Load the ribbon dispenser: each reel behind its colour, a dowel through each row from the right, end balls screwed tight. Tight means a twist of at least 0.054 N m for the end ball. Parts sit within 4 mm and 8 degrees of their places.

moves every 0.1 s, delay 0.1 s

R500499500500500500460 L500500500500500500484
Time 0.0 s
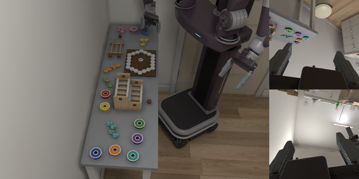C549 R523726564499507400593537502094e510655629 L605711441446573458551489415094e629605488

R501499498500499502460 L499503503501504498500
R501499494500497506460 L497508507502509495500
R501499489501495511500 L494514512503516491500
R502498485501493515500 L492519516505522488500
R502498483501492516500 L493521518505525486500
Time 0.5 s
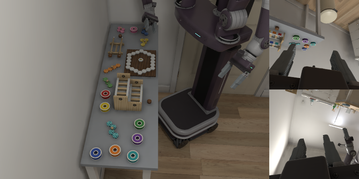C549 R524726560505508400586550509040e508654623 L603716445448581473530488405078e628606484

R502498483501492517500 L495521518504526486500
R502498484501492517500 L497520517502526486500
R502498484501492517500 L498518515501526487500
R502498484501491517500 L498518514501527487500
R503498484501491517500 L499517512500526488500
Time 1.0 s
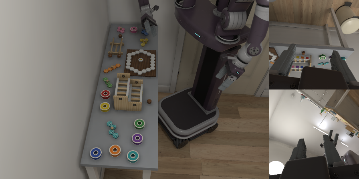C549 R524725551517514402564573522040e506649610 L601727454463593498480490402078e622608476

R502498484500492517500 L500516510499527488500
R502498485500492517500 L500515509497527489500
R501498485501492517500 L500515507496527490500
R502499485501492517500 L499514505496527490500
R502499485501492517500 L498513503496528491500
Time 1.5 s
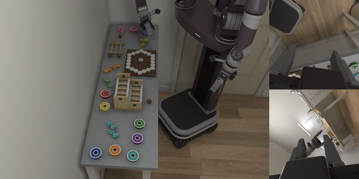C549 R525725542528523407531590531040e507643597 L600736458487599506431495428078e612612470

R502499485501492517500 L497514502495528492500
R501498485501492517500 L497513501494528493500
R501498485501492517500 L495512500494528494500
R502498485501492517500 L493512499493528495500
R502499485500492517500 L491512498493528496500
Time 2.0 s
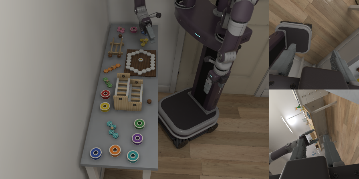C549 R525724533533534412497594535040e511637587 L596744457501600498404500473078e601617466

R501499485500492517500 L490511498493528497500
R501498485501492517500 L488510498493528498500
R501498485501492517500 L485510499492528500500
R501499486501492517500e506494491 L483511500493528501500e487513507
R500499488501493515500 L482510501493528502500e487513505
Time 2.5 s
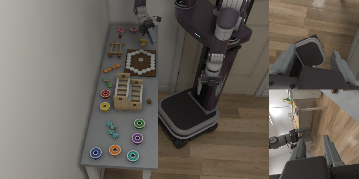C549 R525724526533544417466588533040e517631578 L590750456500599486402502519078e592624466

R501499490501494511500e505494493 L480510502493528502500e487513502
R501498493500496507500 L478510503493528504500
R501499498500499503500 L477510505494528505500
L476509508494529506500
L475509510495529507500
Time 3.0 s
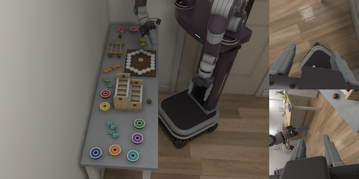C549 R525724522533549419454583531040e519629575 L578756458484596478425503566078e585632467

L474509512496528508500
L475509515496527509500
L477508515497525509500
L482505513498520507500
L489503508499513505500
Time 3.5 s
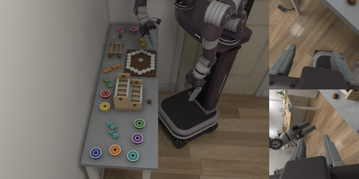C549 R525724522533548419454583531040e519629575 L565760465463591484462501593078e580640465

hold
L501499501
hold
hold
hold
hold
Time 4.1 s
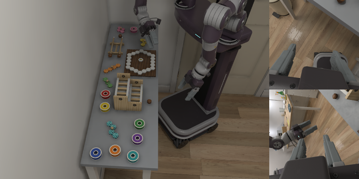C549 R525724523533548419454583531040e519629575 L564761466460591486466500594078e581641465

R501499501
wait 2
R501499501 B501501499
B504508493
B510519483
L501500498 B517532472
B523542463
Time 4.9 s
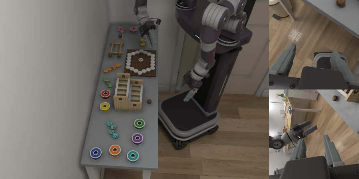C549 R523724518528548417456583534040e520629571 L558760458459591488472500596078e576641458

B528549456
B530553452
B530553452
B528549455
B524543461
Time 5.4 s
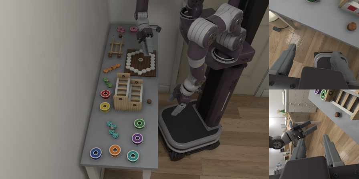C549 R516724502515549414462583540040e521629555 L541761438458591495487500599078e558641434

B518533470
B512521480
B505510490
B502510492
B504521484
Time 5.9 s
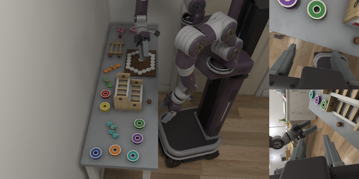C549 R512724498509548413465583543040e521628550 L533760432458591497494500600078e549640426

B508535471
B511547462
B513556455
B514559452
B514559451
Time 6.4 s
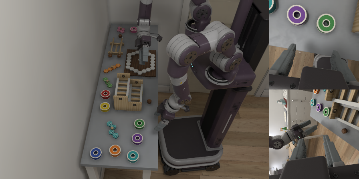C549 R510724484496549413471583548040e526629535 L521761416458591504508500600078e536641409

B513554455
B511547461
B508536471
B505523481
hold
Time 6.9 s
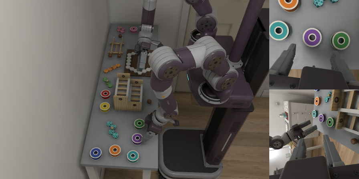C549 R506724473485549414478583551040e529629522 L509761405459591509521499598078e523640396

hold
hold
hold
hold
hold
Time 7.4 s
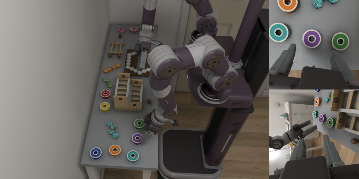C549 R506724474485548414478583551040e529628522 L509760406459591509521500598078e523641396

hold
hold
L494509501
L486521501
L482531501
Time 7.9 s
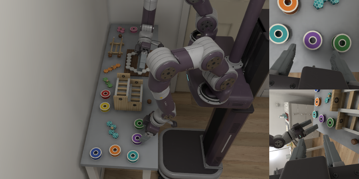C549 R506724474485548414478583551040e529628522 L505766406459591509521500598078e520645396

L482534502
L487527502
L493517502500500500460
L497508501500500500460
L499502501499500501460
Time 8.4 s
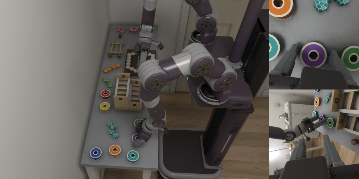C549 R506724474485548414478583551040e529628522 L499777406459591509521500598054e515657398

L500500500499500501490
L501500500500500500490
L501500500500500500490
L501498500
L501487500
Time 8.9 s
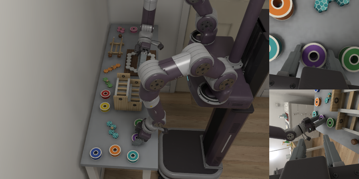C549 R506724474485548414478583551040e529629522 L499777407458591509521500598054e515657398

L501475503501501500500
L500467512503507503500
L500465523504512506500
L501468529506516508500
L501474532507517508500
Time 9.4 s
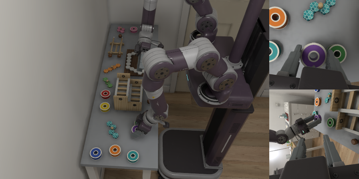C549 R506724474485548414478583551040e529628522 L499762414455587519535498594054e519643401

L501478532507517509500
L502479531507517509500
L502480531507517508500
L502480531507517508500
L503480532507517508500
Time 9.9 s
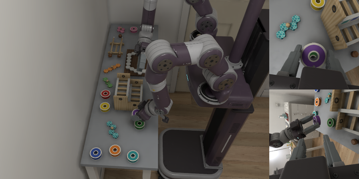C549 R506724474485548414478583551040e529628522 L500751431452577542562496578054e521639404

L503480532507517509500
L503479531507517509500
L503479531507517508500
L504479531506517508500
L504480531506517508500
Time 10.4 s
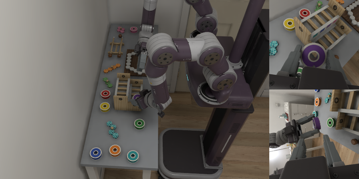C549 R506724474485548414478583551040e529628522 L501741447458565563583499556054e522635408

L504480530507517509500
L504480529507517508500
L504483524506514507500
L503487518504511505500
L503492511503506503500
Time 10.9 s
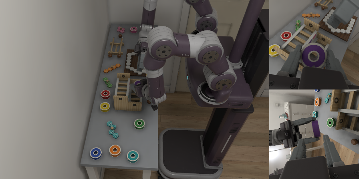C549 R506724474485548414478583551040e529628522 L503732460469553579594506533054e522633414

hold
hold
hold
R500505492
R500512485501500501500
R499516478
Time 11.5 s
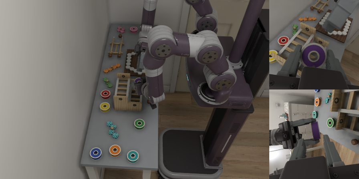C549 R506726471485549414477583551040e527630520 L503731462470552580595507532054e522633414

R498517475501499501500
R498513479
R500508486501500501460
R501503492
R501501497
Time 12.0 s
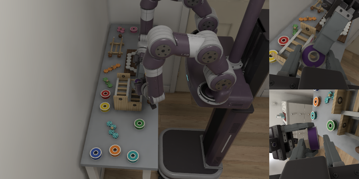C549 R505732462486550415476582552021e524635512 L503731461470552580595506532054e522633414

hold
R500500499
hold
L501499501500500500520
hold
hold
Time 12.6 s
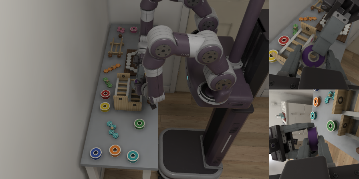C549 R504733462485550415476582552020e523636512 L503732461470552580595507532074e522633414

hold
R501499501 L502498498500500500504
R501497507502501500500 L504493490
R501495513505503501500 L506490481500499500500
R498498513510505502500 L503495470498494498500
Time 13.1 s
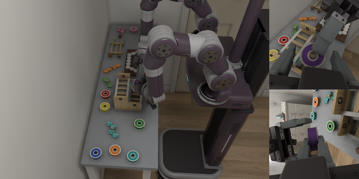C549 R504732464484551416476581554020e525633513 L503730459470552580595507532078e524631410

R495502509514506502500 L497503463497488495500
R492504507517507502500 L491511462496485493500
R492505507517508503500 L488515465496484493500
R492505509517508503500 L488517468495483493500
R494504509517508503500 L489518469495483493500
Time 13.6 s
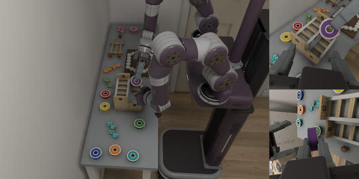C549 R500734469471572437482560578020e532625507 L499735439457561567584500555078e526631399

R494503509517508503500 L488518469495483493500
R493504509517508503500 L488517469495483493500
R492504509517508503500 L488518468494483493500
R493503510517508503500 L489518468494483493500
R493502510517508503500 L489517468495484493500
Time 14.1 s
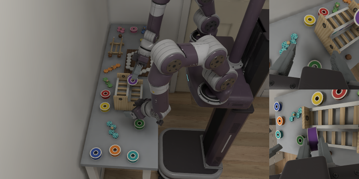C549 R496737474460585466491533594020e540621499 L492744422448571547563496577078e525635395

R493502510517508503500 L489517468495483493500
R495502509516507502500 L490516471495484493500
R496501507514506502500 L492515474495486494500
R496501507513505502500 L491514473495486494500
R497502508512505502500 L490516470495484493500
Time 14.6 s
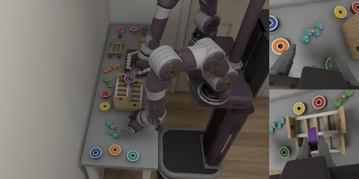C549 R493738478454589494502507600020e542622491 L487753407447580527540496592078e523638392

R498502507508504501500 L490517469495483493500
R500500504504502501500 L491517469495483493500
L493514472495485494500
L495511477496488495500
L496507486497492496500
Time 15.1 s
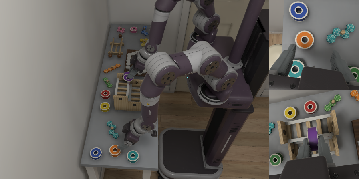C549 R492738479453588503505500600020e540622488 L482761393451587509516499599078e521643391

L498503494
hold
hold
hold
hold
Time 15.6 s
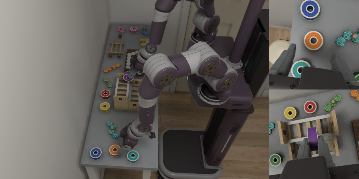C549 R492738479453588503505500600020e540622488 L481762390453588505511500599078e520644391

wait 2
R501500501
L502498501
hold
L501499501
R500500501 L499501501
R494505501 L494508501500499500500
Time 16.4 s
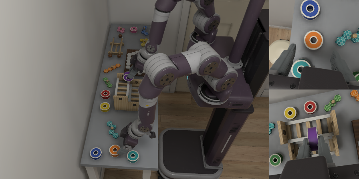C549 R492738479453588503505500600020e540622488 L481762390453588505511500599078e520644391

R487512501 L488518501
R483518501 L483527502
R483521501 L482529502
R488521501 L487523502
R494518501 L493513501500499501460
